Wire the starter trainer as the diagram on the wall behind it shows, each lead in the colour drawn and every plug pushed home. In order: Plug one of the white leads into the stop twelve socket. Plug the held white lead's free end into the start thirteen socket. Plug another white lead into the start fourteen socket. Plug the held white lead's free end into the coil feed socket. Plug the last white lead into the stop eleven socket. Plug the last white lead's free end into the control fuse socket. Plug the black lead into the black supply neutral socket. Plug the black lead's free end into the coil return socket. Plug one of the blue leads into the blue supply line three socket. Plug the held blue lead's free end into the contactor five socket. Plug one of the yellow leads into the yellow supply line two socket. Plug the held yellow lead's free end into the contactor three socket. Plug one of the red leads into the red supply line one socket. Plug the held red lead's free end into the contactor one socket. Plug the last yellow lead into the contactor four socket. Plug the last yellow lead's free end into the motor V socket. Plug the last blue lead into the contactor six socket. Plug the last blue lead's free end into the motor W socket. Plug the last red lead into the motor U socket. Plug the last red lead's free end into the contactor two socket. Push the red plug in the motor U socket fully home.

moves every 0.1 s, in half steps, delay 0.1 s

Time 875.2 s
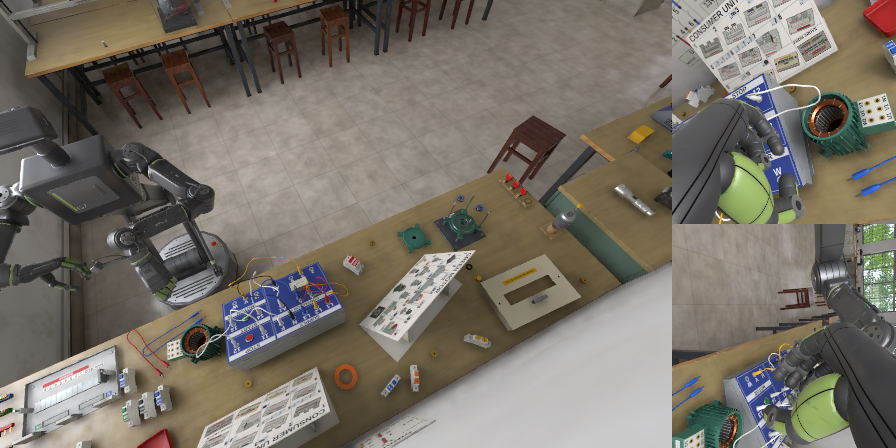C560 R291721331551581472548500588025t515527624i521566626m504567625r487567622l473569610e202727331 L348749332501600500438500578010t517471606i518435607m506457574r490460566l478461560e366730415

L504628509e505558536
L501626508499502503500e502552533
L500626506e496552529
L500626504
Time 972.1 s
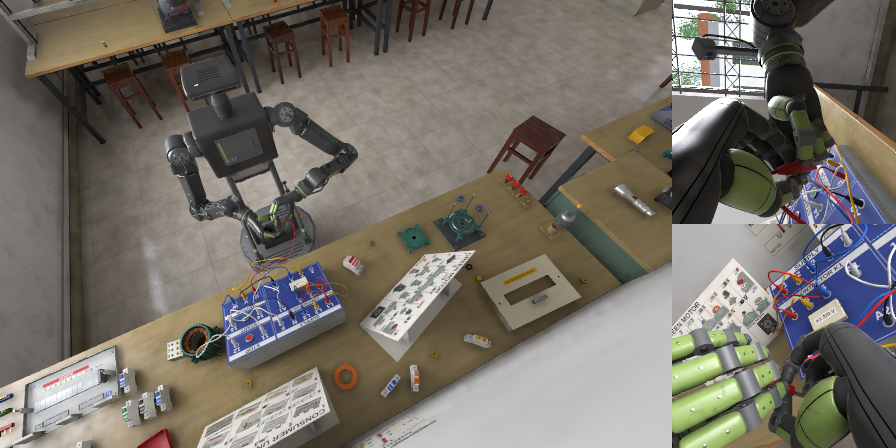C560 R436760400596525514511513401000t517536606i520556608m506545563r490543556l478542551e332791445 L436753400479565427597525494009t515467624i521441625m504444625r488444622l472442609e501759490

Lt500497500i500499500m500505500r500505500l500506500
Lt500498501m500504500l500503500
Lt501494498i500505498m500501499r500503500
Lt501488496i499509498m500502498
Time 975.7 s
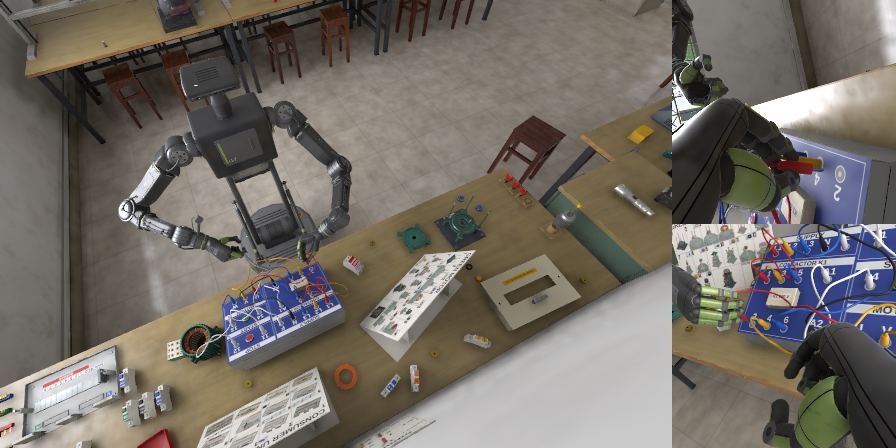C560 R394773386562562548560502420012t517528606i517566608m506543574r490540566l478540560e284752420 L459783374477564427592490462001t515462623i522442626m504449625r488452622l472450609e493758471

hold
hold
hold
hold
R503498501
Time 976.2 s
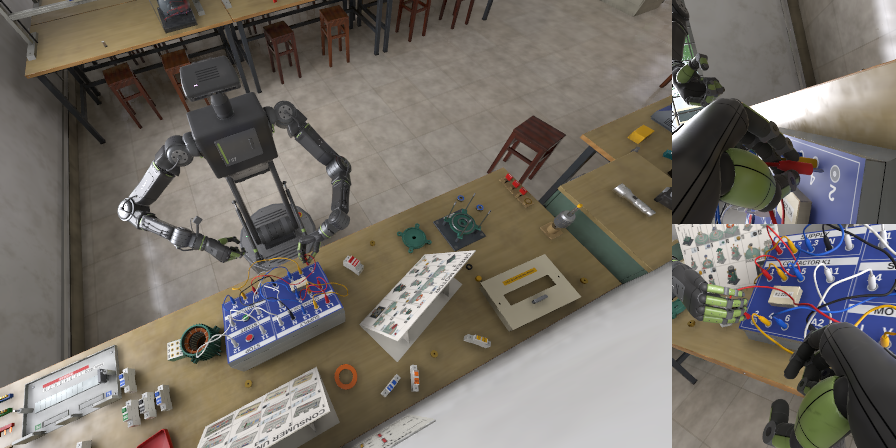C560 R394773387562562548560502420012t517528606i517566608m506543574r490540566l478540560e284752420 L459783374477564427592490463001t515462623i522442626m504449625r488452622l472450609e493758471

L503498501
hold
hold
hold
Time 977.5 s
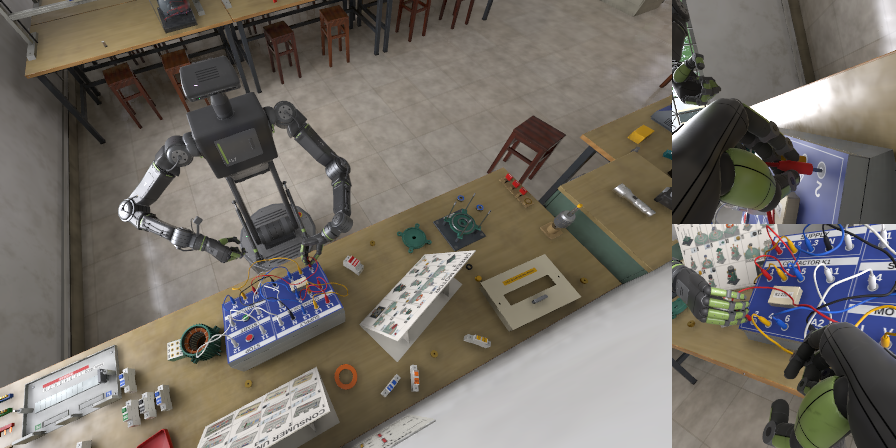C560 R395773387562562548560502420012t517528606i517566608m506543574r490540566l478540560e284753420 L461786373476564428592492462001t515462623i522442626m504449625r488452622l472450609e492758470

L502506499
L503512497
L506518493
L508520493t503486495i498513495
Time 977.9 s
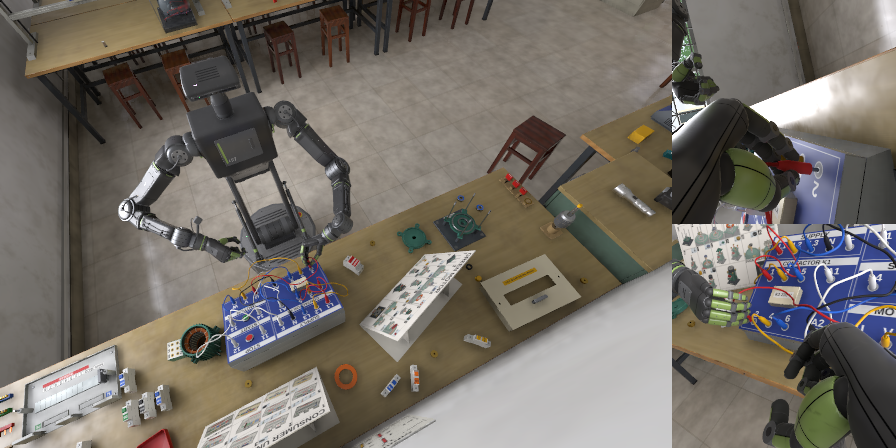C560 R394773387562562548560502420012t517528606i517566608m506543574r490540566l478540560e284753420 L462788372475564427592492462001t514461623i522442626m504449625r488452622l472450609e491758469

L508518493t503484494i498515494m500504498
L509520495t504482493i498516494
L509520495
L509518495t505485494i498518493
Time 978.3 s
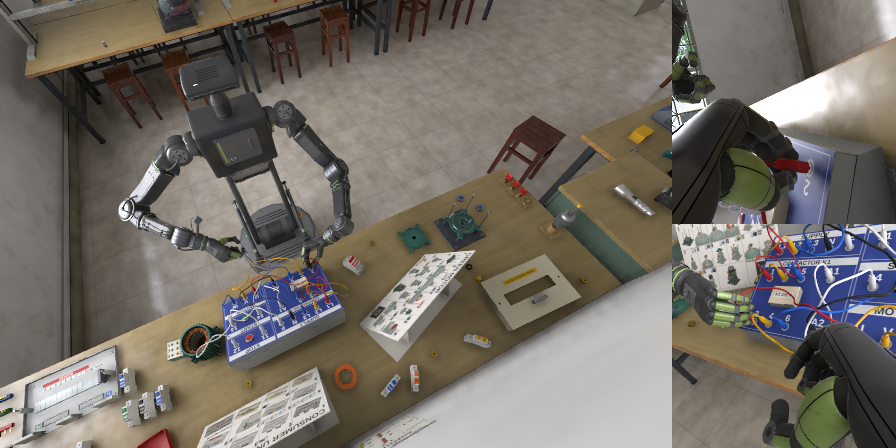C560 R394773387562562548560502420012t517528606i517566608m506543574r490540566l478540560e284753420 L462790372475564427592492461000t513459622i522441627m504450625r488452622l472450609e491759468

L508514493
L510510492
L507514495t506486495i499517494
L504518499
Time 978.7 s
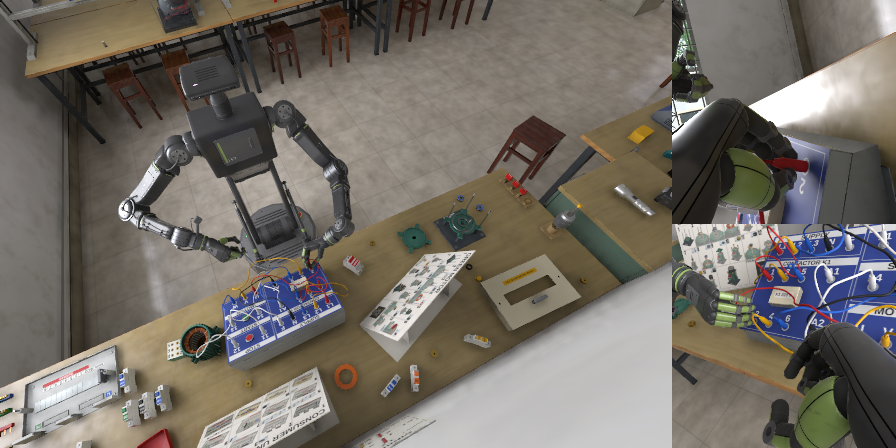C560 R394773387562562548560502420012t517528606i517566608m506543574r490540566l478540560e284753420 L462791371475564428592492461000t513458622i521440627m504449625r488452622l472450609e490758467

L506518498i499519493
L507514497
L503502501
L498492507
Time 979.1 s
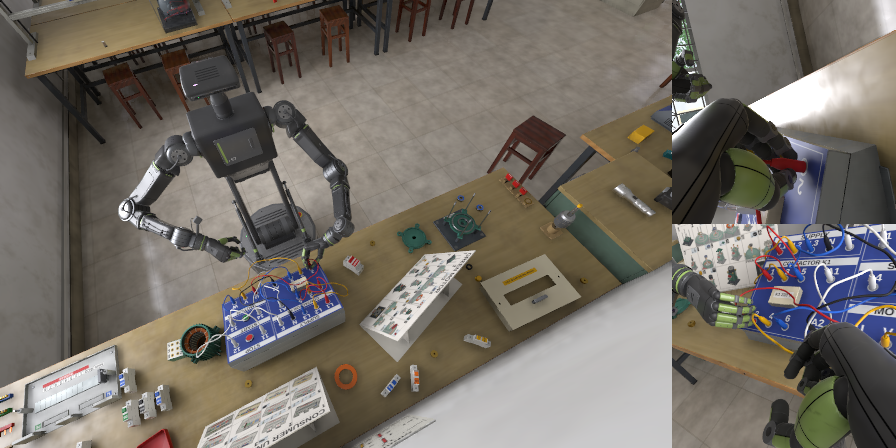C560 R394773387562562548560502420012t517528606i517566608m506543574r490540566l478540560e284753420 L462791371475564428592492461000t513459623i521440627m504449625r488452622l472450609e490759467

L497490508
L498492505500500500500t506487496i499517494m501503499
Lt505490497i500515495m501501499
hold
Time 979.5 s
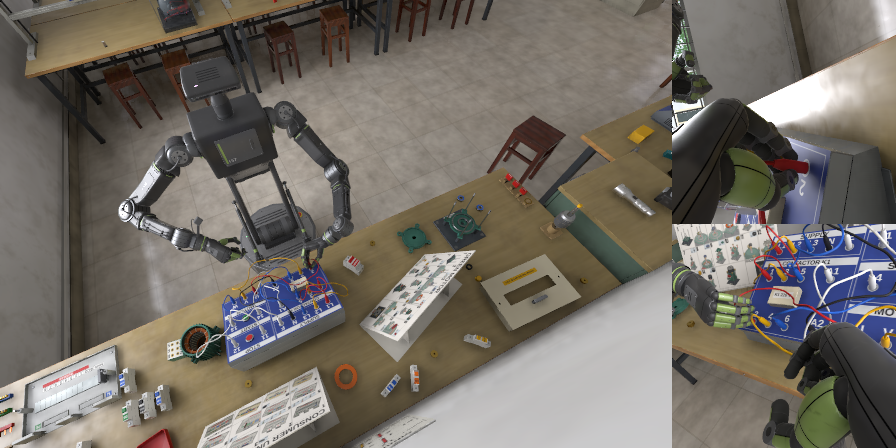C560 R395773386562562548560502420012t517528606i517566608m506543574r490540566l478540560e284752420 L462790371476565428592492462000t514461624i521441627m504450625r488452622l472450609e490759468

L500494504t503492497i499511496m500501499
Lt500497499i499503499m500501500
Lt499501500i499498500m500499501r500499500l500499500
Lt500502500i499496500m500497500r500496500l500496500
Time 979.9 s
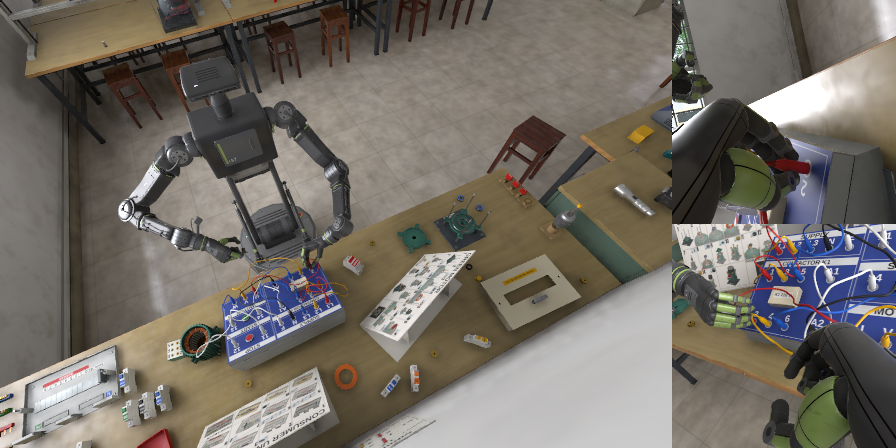C560 R395773386562562548560502420012t517528606i517566608m506543574r490540566l478540560e284752420 L462790371476565428592492462002t514462624i522440627m504450625r488452622l473450609e491759468

Lt500504500i499495500m500495500r500494500l500495500
Lt500513500i499490499m500484500r500480501l500484500
Lt501511501i500494499m500484500r500484501
Lt501506500i500497499m500489500r500489500l500490500
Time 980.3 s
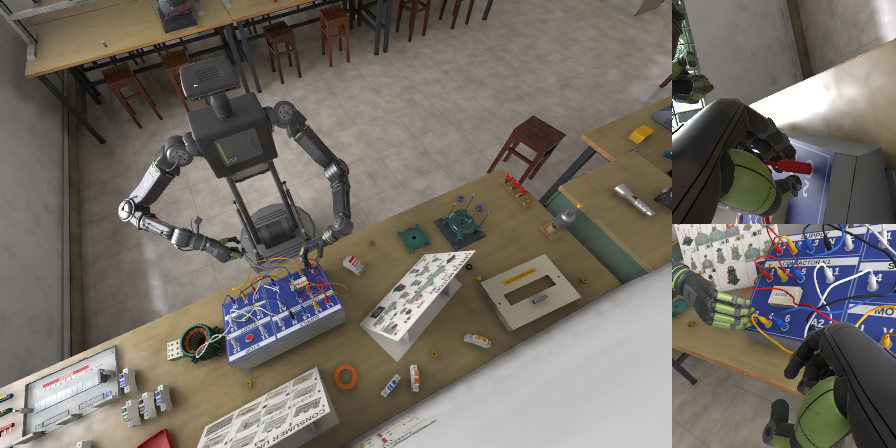C560 R395773387562562548560502420012t517528606i517566608m506543574r490540566l478540560e284752420 L462790372476565428592492462023t514472624i521432626m504436625r487435623l473436610e491759468

Lt501501500i500501499m500497500l500494500
hold
R499498503499500498500 L500498506
R486496497502500489500 L500496523
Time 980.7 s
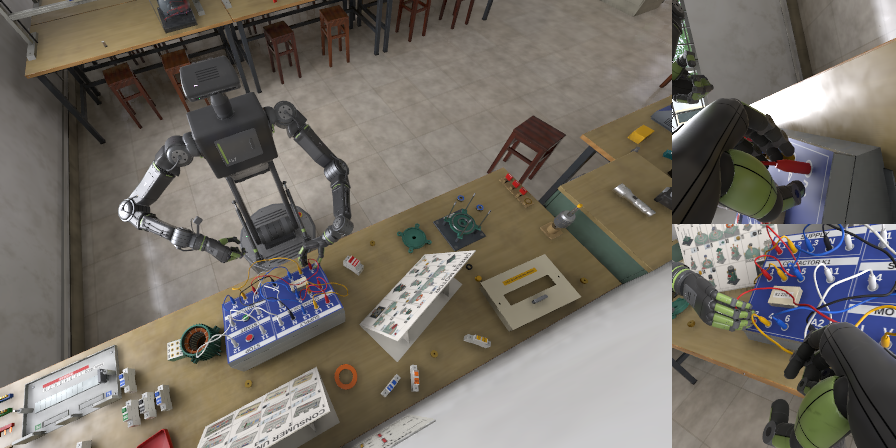C560 R395773387562562548560502420012t517528606i517566608m506543574r490540566l478540560e284753420 L462790372476565428592492462025t515473624i521433625m504433625r487433622l473431610e491759468

R469496492502500478500 L501494542
R461494487503500473500 L496488551500500500500
R458494486502500471500 L489482551e525502544
R458494486502500471500 L484476553
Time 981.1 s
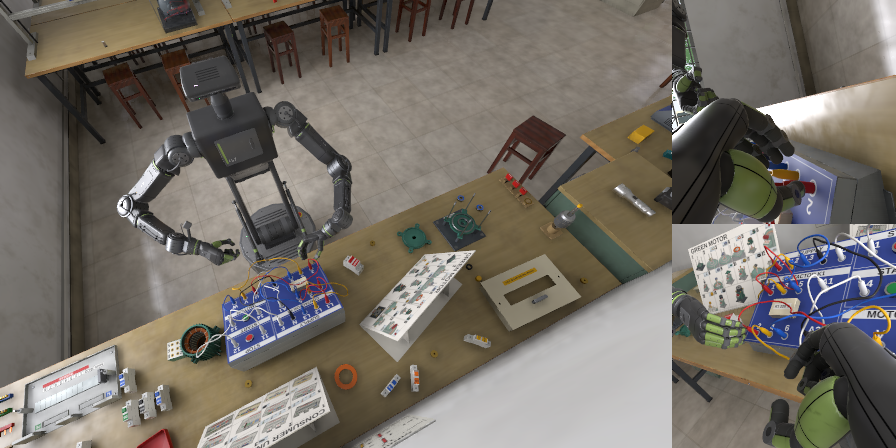C560 R387772384572549549560493420012t517528606i517566608m506543574r490540566l478540560e280755427 L461788381476565428592491462025t515473624i521433625m504433625r487433622l473431610e495761478

R456494485501500474500 L480470555
R453492484502502476500 L481460558500500500500
R451492484500504478500e502522533 L488448560497496497500
R448490486501508485500e495510532 L496434553488492492500
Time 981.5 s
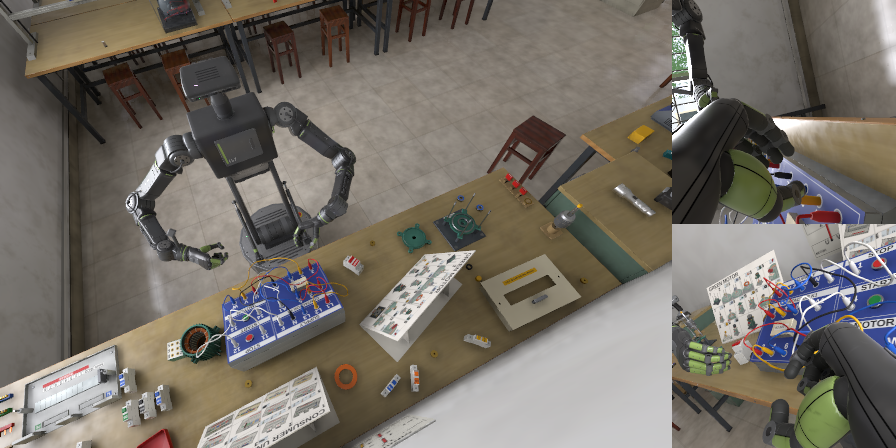C560 R378770380580534548556483419012t517528606i517566608m506543574r490540566l478540560e281761436 L457780393478564427593490464025t515473624i521433625m504433625r487433622l473431610e501759488

R448488486502510489500e492504529 L504424539482486486500
R449490485502512495500 L507414525478480481500
R449490485503512503500 L510410515474476476500
R449488485505514509500 L512408508470476473500
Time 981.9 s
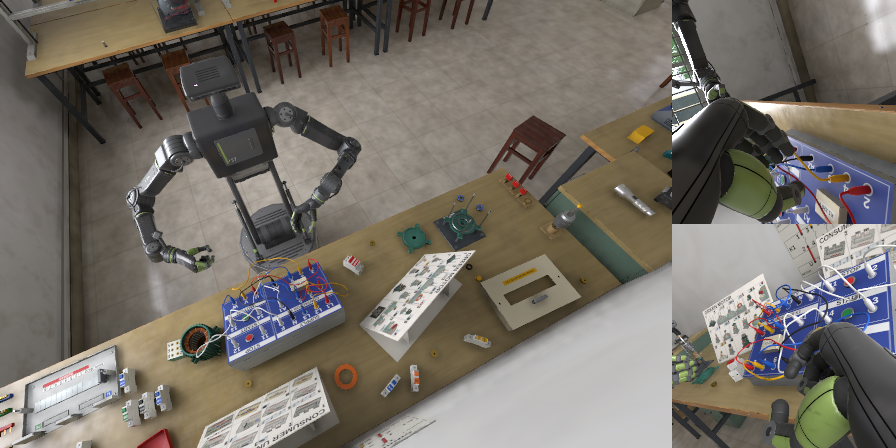C560 R367768376586531542548483414012t517528606i517566608m506543574r490540566l478540560e277760442 L460762398499553415594471480025t515473624i521433625m504433625r487433622l473431610e507753496

R451486484507516512500 L513408506470476473500
R455486487506518515500 L515406505469474473500
R457486488506518517500 L515408505469474473500
R460488490507516519500 L517408504468474472500
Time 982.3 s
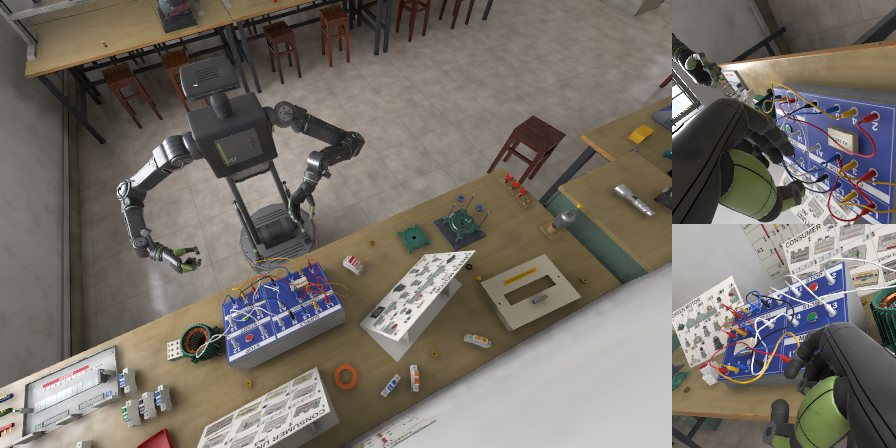C560 R356766372587538532538491408012t517528606i517566608m506543574r490540566l478540560e271751446 L464741399525531408587451507025t515473624i521433625m504433625r487433622l473431610e510747496

R463488488507514519500 L516414503470474473500
R480492493505508513500 L509446501481484484500
R495496498
R503498501500500500500 L503498501
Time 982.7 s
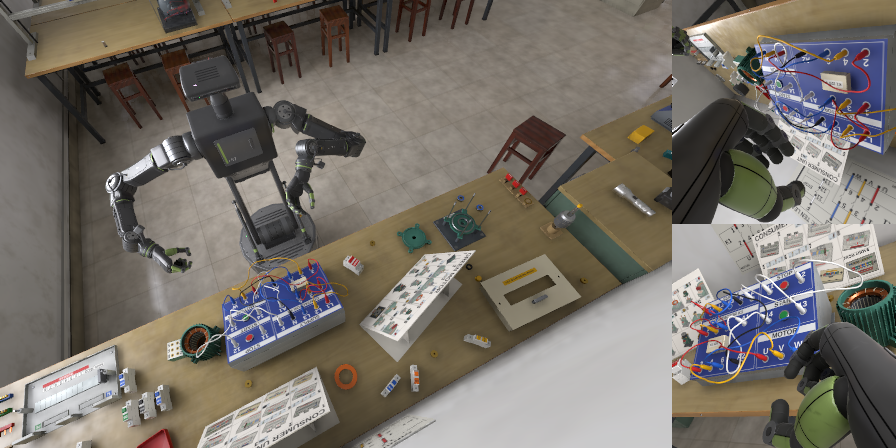C560 R351765370585545528532498405012t517528606i517566608m506543574r490540566l478540560e267744446 L466728399539514409578442525025t515473624i521433625m504433625r487433622l473431610e510744491

hold
R501498504
hold
L501500504
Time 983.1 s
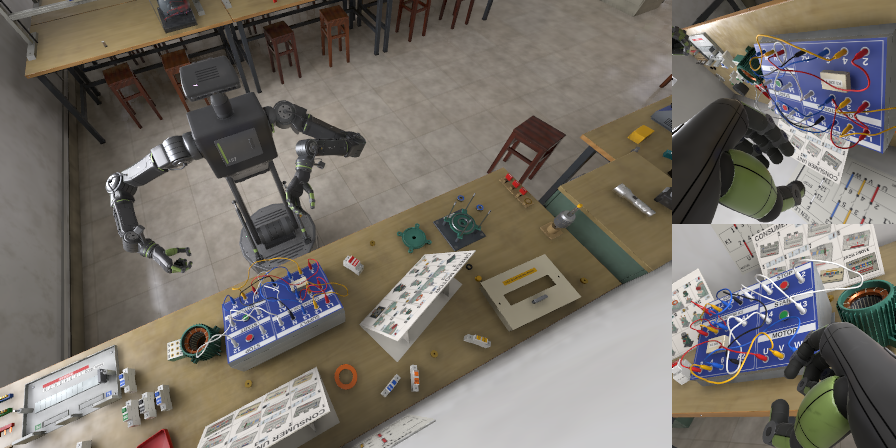C560 R351765370585545528532498405012t517528606i517566608m506543574r490540566l478540560e267744446 L466729399539514409578442524025t515473624i521433625m504433625r487433622l473431610e510744492

hold
L501500502
L501500502
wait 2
L465516486505500507500t500498500r500501500l500501500
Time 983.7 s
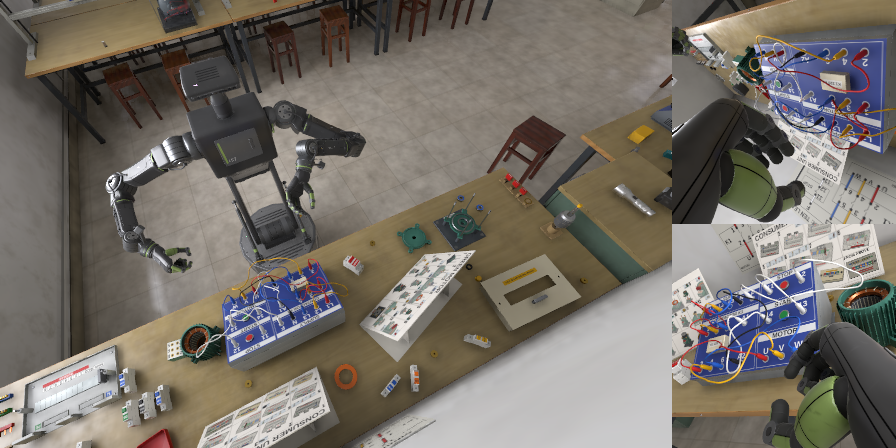C560 R351765370585545528532498405012t517528606i517566608m506543574r490540566l478540560e267744446 L466729399539514409578442524025t515473624i521433625m504433625r487433622l473431610e510744492

L426532468507502512500t501491498i500503499m500502499
L408540460508504516500t500497500i500501500m500501500
L409542462509504518500t501492498i500504499m500502499e443546428
L412544465507504519500t501488497i500506499m500504499
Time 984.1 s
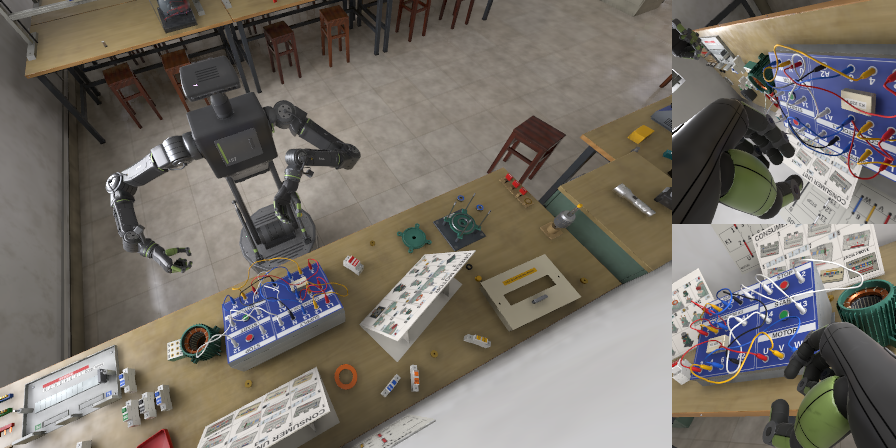C560 R351765370585545528532498405012t517528606i517566608m506543574r490540566l478540560e267744446 L449738391535523409584450520018t516468623i521435625m504434625r487434622l473431610e500752476

L414546466508504521500t499504501i500500501m500500501
L417548467510504522500
L419554467511504524500
L423558467510504526500
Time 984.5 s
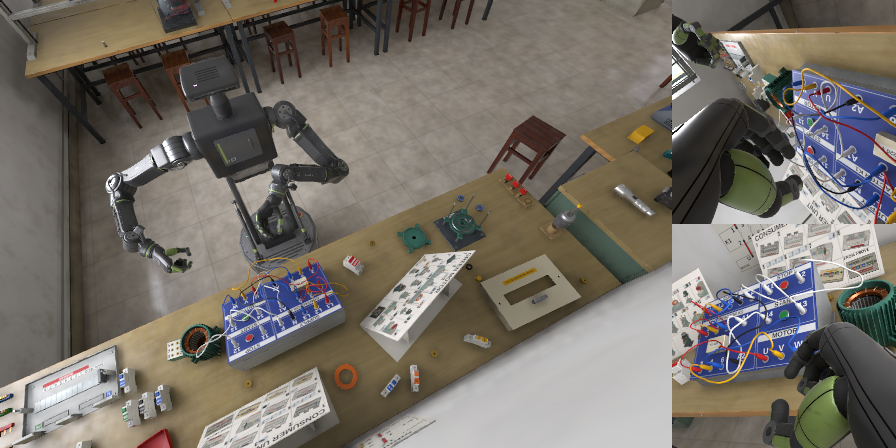C560 R351765370585545528532498405012t517528606i517566608m506543574r490540566l478540560e267744446 L430749383528535411592463515021t515470624i521435626m504434626r487434622l473431610e488761466

L429562471512506527500
L441568473513506529500
L451572472514506531500e457540512
L468572467511506530500e466534513
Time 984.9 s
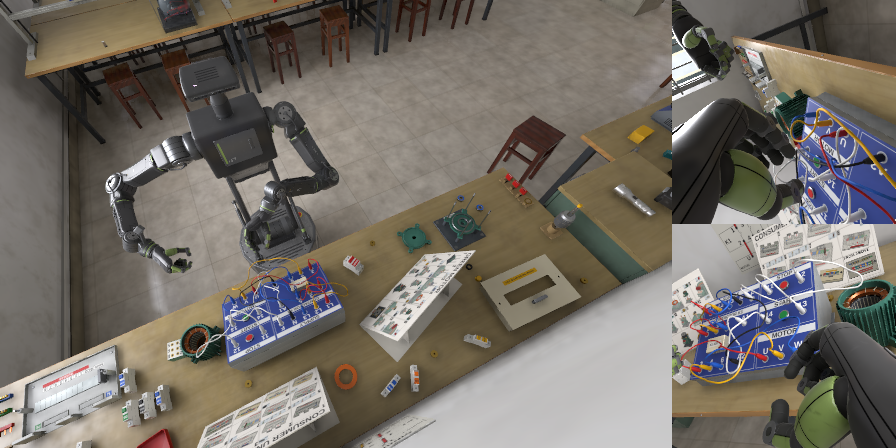C560 R351765370585545528532498405012t517528606i517566608m506543574r490540566l478540560e267744446 L416765376516548414598482508022t515471624i521435626m504434626r487434622l473431610e477769466

L484566463509504524500
L496556456506502515500
L499542453503502507500
L498530456
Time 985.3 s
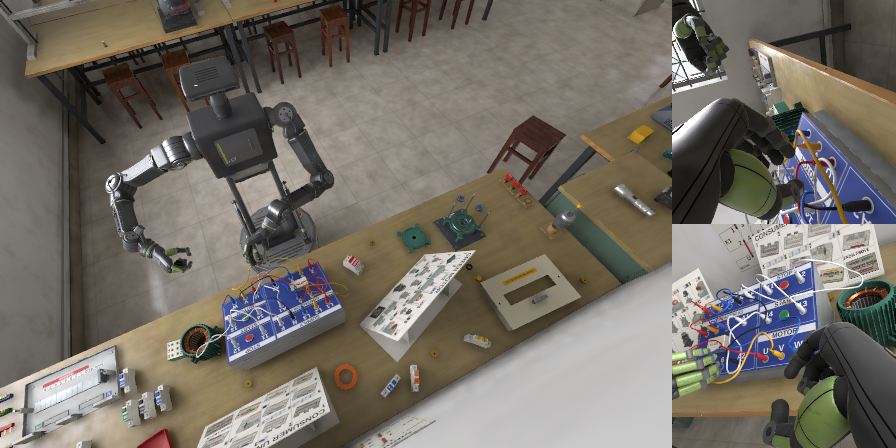C560 R351765370585545528532498405012t517528606i517566608m506543574r490540566l478540560e267744446 L413777367508554416600494506022t515471624i521435626m504434626r487434622l473431610e474772466

L494522462
L487512471
L481506477
L476504481
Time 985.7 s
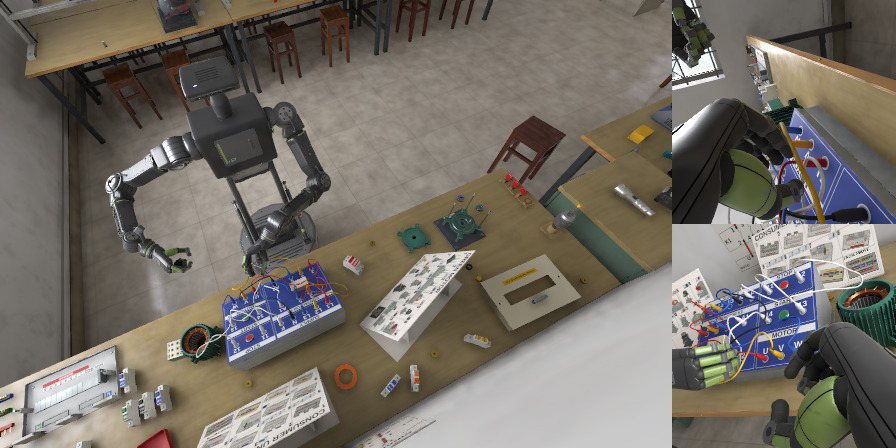C560 R351765370585545528532498405012t517528606i517566608m506543574r490540566l478540560e267744446 L410782359507554416600494505022t515471624i521435626m504434626r487434622l473431610e469770460

L476504481
L484504480
L490506480
L497512480
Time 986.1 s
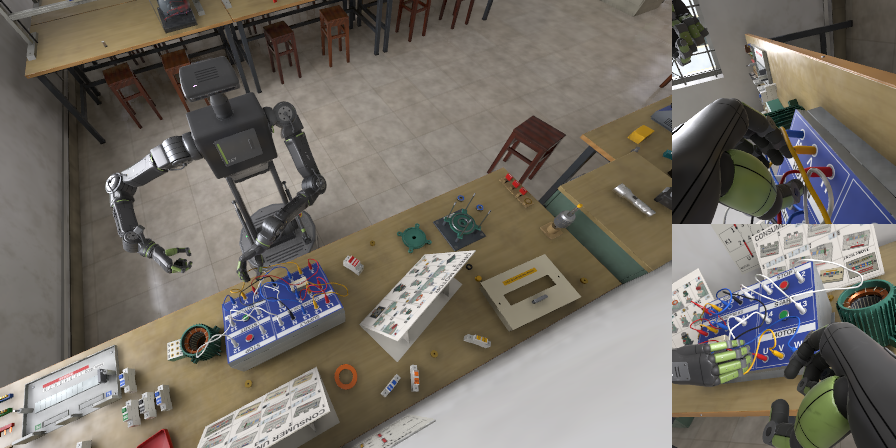C560 R351765370585545528532498405012t517528606i517566608m506543574r490540566l478540560e267744446 L406783354507554416600494505022t515471624i521435626m504434626r487434622l473431610e465769457

L500512478i501499500
L501506487
hold
hold
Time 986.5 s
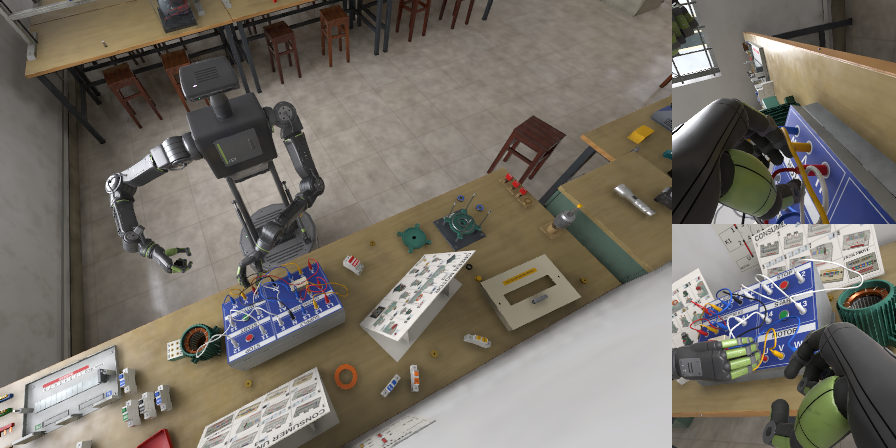C560 R351765370585545528532498405012t517528606i517566608m506543574r490540566l478540560e267744446 L406785351507554416600494505022t514472624i521435625m504434626r487434622l473431610e463768455

hold
hold
L503504497
L505510492i499499500
L505512490
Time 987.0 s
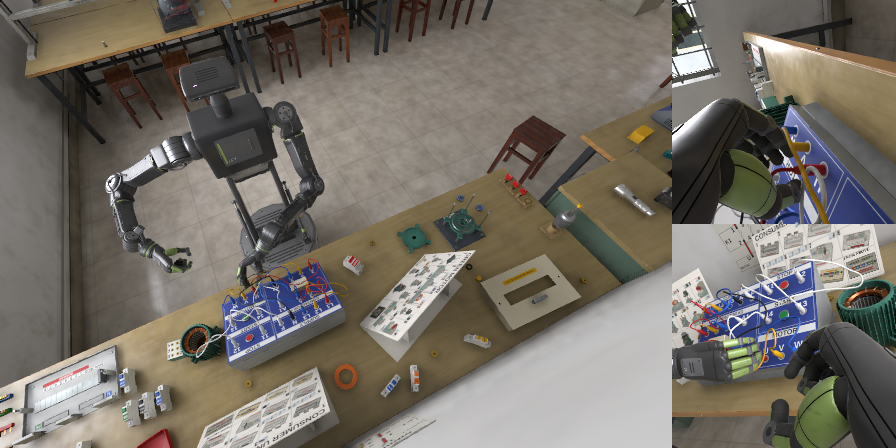C560 R351765370585545528532498405012t517528606i517566608m506543574r490540566l478540560e267744446 L407787350507554416600494505022t514472624i521434625m504434626r487434622l473431610e463768454

L505512492
L505512492
L505512492499500498500
L502506495
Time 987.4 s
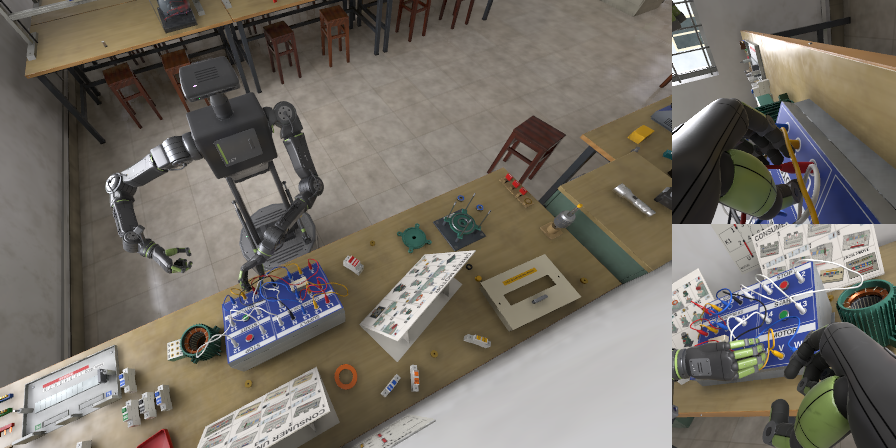C560 R351765370585545528532498405012t517528606i517566608m506543574r490540566l478540560e267744446 L408790347507554416600494505022t514472624i521434625m504434626r487434622l473431610e462767453

hold
L501496502
Li501499500
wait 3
L501496502
Li500500499
hold
Li499500500
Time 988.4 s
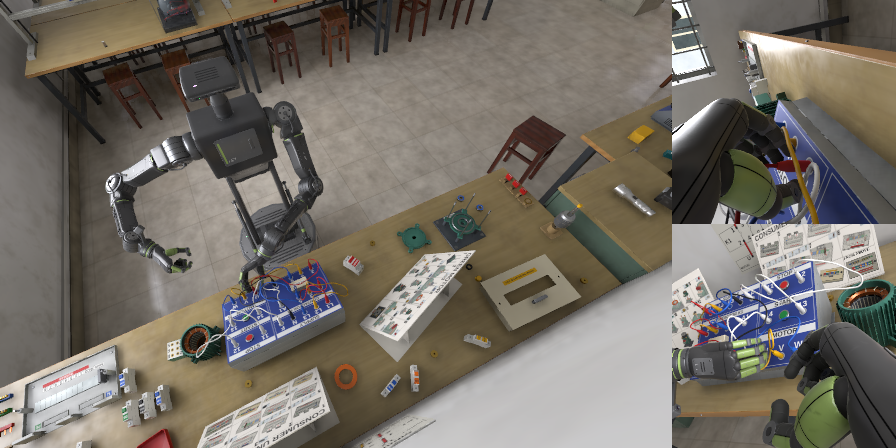C560 R351765370585545528532498405012t517528606i517566608m506543574r490540566l478540560e267744446 L408790347507554416600493505022t514472624i521434625m504434626r487434622l473431610e462767453

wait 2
L498496501
Lt501495500i500504500m500506499r500506500l500506500
L498498501
Li500504500r500506500l500506500
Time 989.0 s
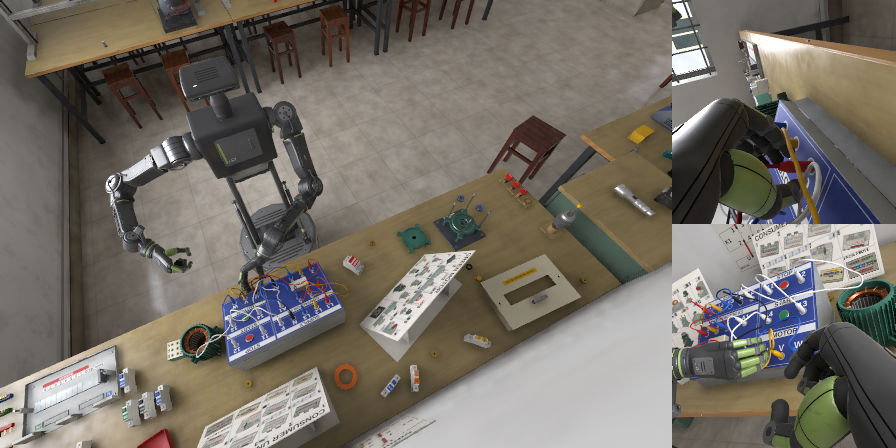C560 R351765370585545528532498405012t517528606i517566608m506543574r490540566l478540560e267744446 L407790347507554416600493505018t515469624i521436625m504437625r487436622l473434610e462767453

Lt500496500i500504500m500504500r500506499l500506500
Lt500496500i500504500m500504500r500506500l500506500
Lt500496500i500504500m500504500r500506500l500506500
Li500499500m500504500r500505500l500506500
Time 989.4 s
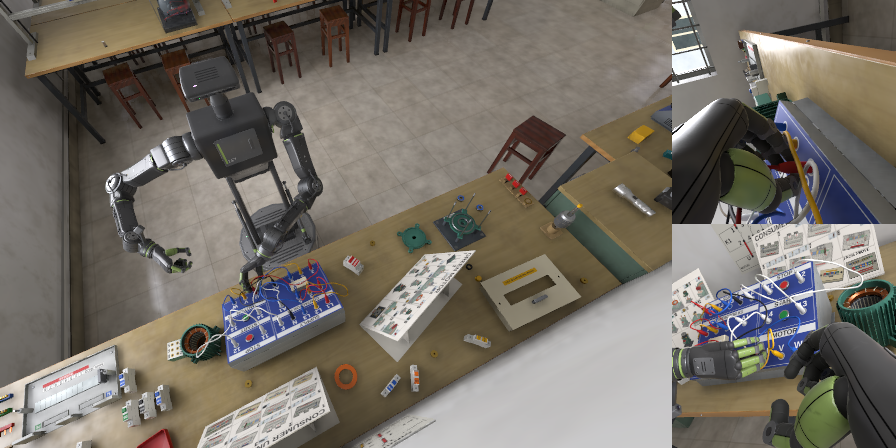C560 R351765370585545528532498405012t517528606i517566608m506543574r490540566l478540560e267744446 L407790347507554416600493505008t515465625i521441625m504443625r487444622l473442610e462767453

Lt500501500m500504501r500506500l500506500
Lm500504501r500506500l500506499
Lm500505500r500505500
Lm500506499
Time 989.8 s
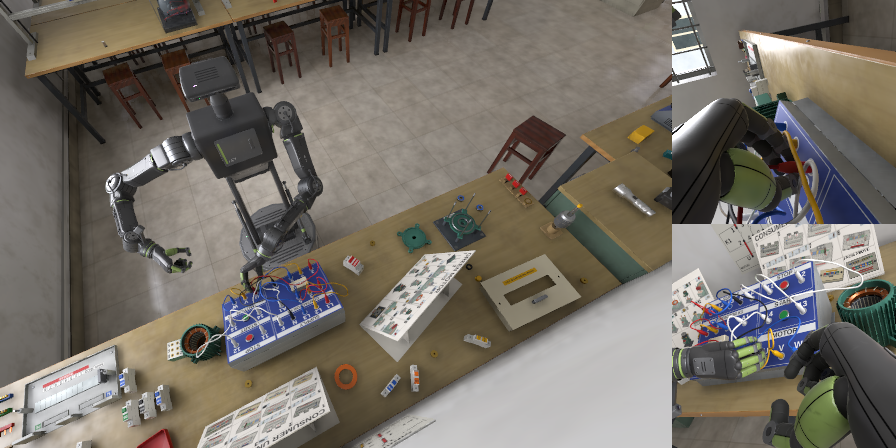C560 R351765370585545528532498405012t517528606i517566608m506543574r490540566l478540560e267744446 L407790347507554416600494505007t515465625i521440625m504447626r487451622l472449609e462767453

Lt500495499i500501500m500502499r500498500l500497500
Lt501489497i500504499m500502498l500497500
Lt501488497i500505499
Lt501488497m500502499
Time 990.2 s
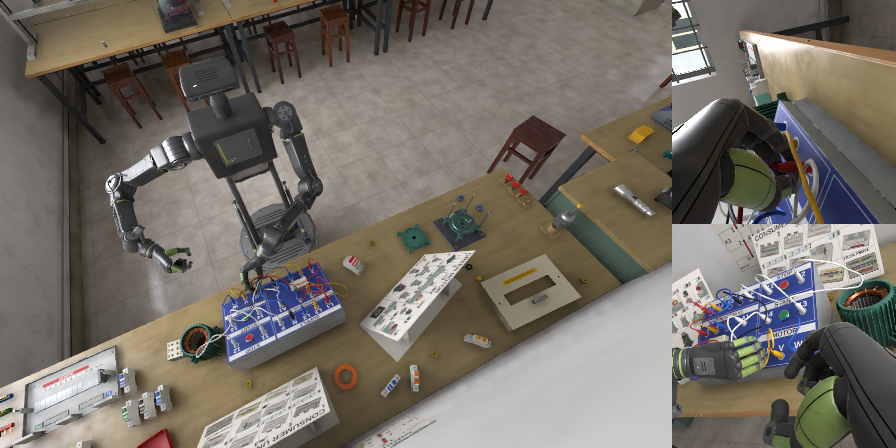C560 R351765370585545528532498405012t517528606i517566608m506543574r490540566l478540560e267744446 L407790347508554416600493505003t515463624i521440625m504450625r487450622l473448609e462767453

Lt501487496i500507498m500502499l500501500
Lt501485495i500509497m500503499r500501500
Lm500504499
Ll500501500
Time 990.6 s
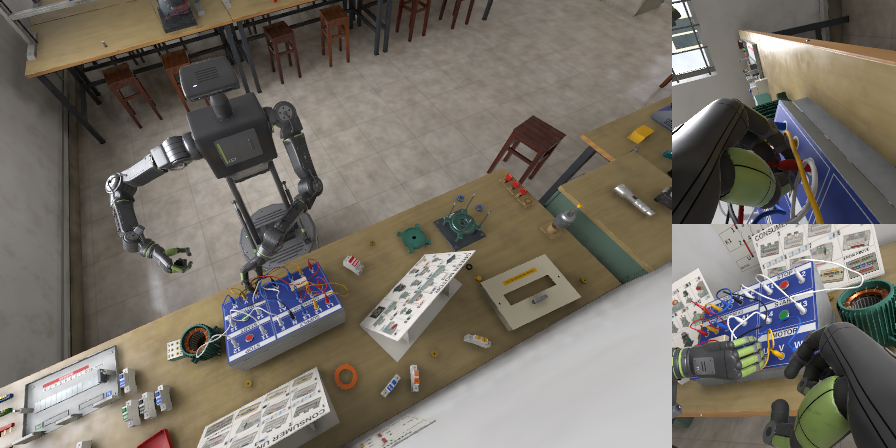C560 R351765370585545528532498405012t517528606i517566608m506543574r490540566l478540560e267744446 L407790347508554416600493505000t515461624i521440626m504452624r487450622l473448609e462767453

L503500501
L504502499t502485495i499510497r500501500
L507506497t502484494l500501500
L507510497t502482493i499511496m501503498
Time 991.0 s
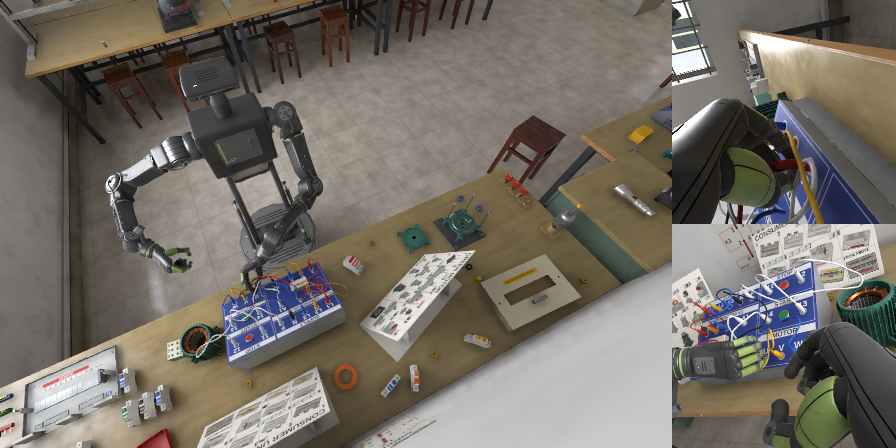C560 R351765370585545528532498405012t517528606i517566608m506543574r490540566l478540560e267744446 L407790346507554416600494505000t514460624i522440626m504453625r487451622l473449609e462766453

L507512495t503481492i499513496m501504498
L507514495t504480492
L509514495
L510514492
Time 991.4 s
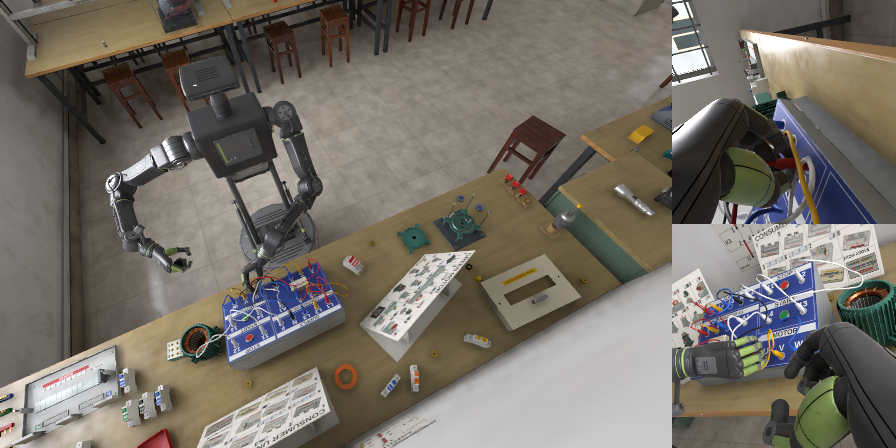C560 R351765371585545528532498405012t517528606i517566608m506543574r490540566l478540560e267744446 L408791346507554416600494504000t514459623i522440626m505452625r487452622l473450609e462766452

hold
L506518498
L504518500
L506516500502500499500
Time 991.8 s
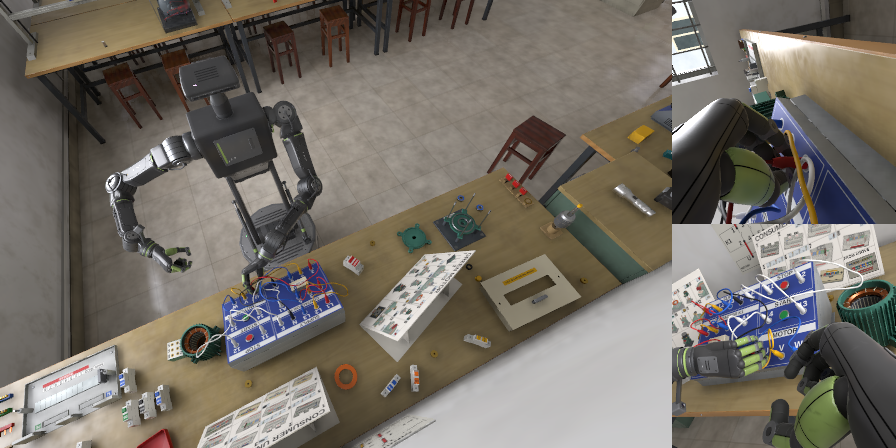C560 R351765370585545528532498405012t517528606i517566608m506543574r490540566l478540560e267744446 L408792345507553416600494504000t513458623i522440626m505452625r487452622l473450609e461766452

L505508502
L500496511
L497492514
hold
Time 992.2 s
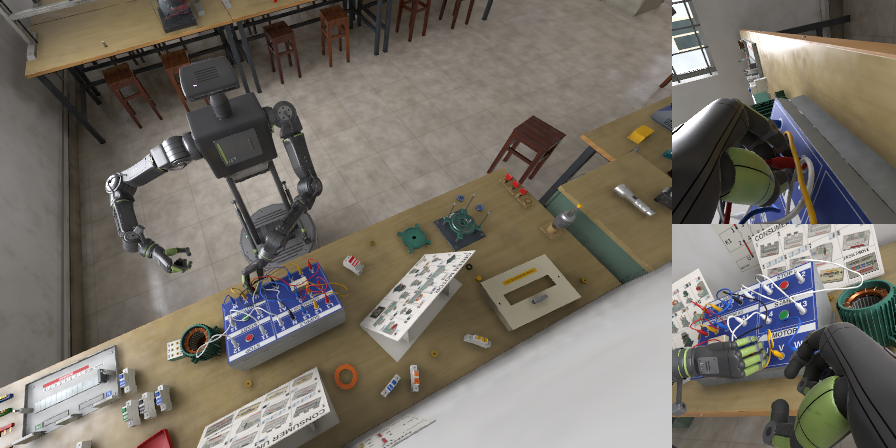C560 R351765370585545528532498405012t517528606i517566608m506543574r490540566l478540560e267744446 L408791345507554416600494504000t514458623i522440626m505452625r487452622l473450609e462766452

L497494510
hold
L497494510
L498494507
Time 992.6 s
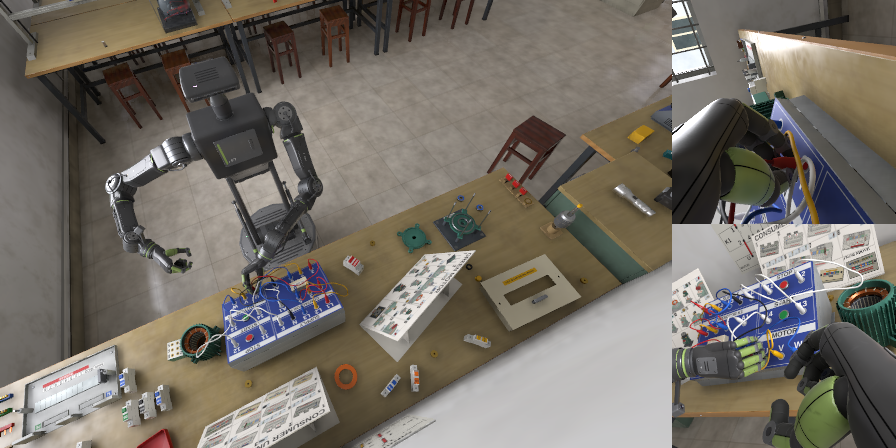C560 R351765370585545528532498405012t517528606i517566608m506543574r490540566l478540560e267744447 L408791345507554416600494504000t514458624i522440626m505452625r487452622l473450609e462766452

L499496503
L500498500t503484493i499512496m500503498r500499500l499499501
Lt502496497i499505497m499494500r500492500l498493501
Lt501510500i499496499m499482503r500485500l499487501
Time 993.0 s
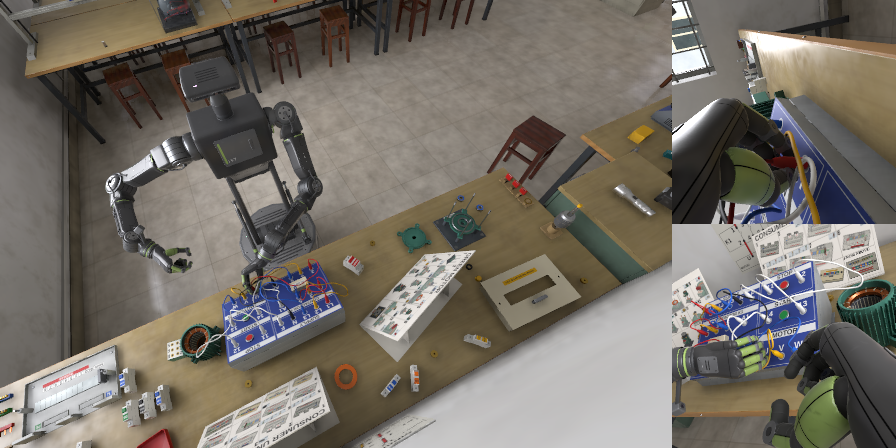C560 R351765370585545528532498405012t517528606i517566608m506543574r490540566l478540560e267744447 L408791345507554416600494504000t514458623i522440626m504452625r487451622l472449609e461766452

Lt501515501i499493499m500486501r500484500l500484500
Lt501515501i500493500m500487500l501490499
Lt500509501i500494501r500494500l501493499
Lt500503500i500496500
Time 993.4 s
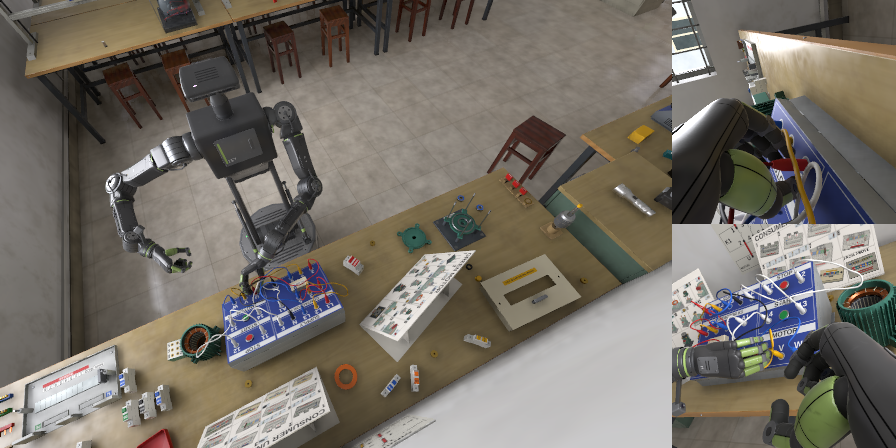C560 R351765370585545528532498405012t517528606i517566608m506543574r490540566l478540560e267744446 L408791345507554416600494504023t515473624i521434625m504435626r487434622l472434609e461766452

hold
L499492509t500499500i500498500
L495484521
L492478531i500500501
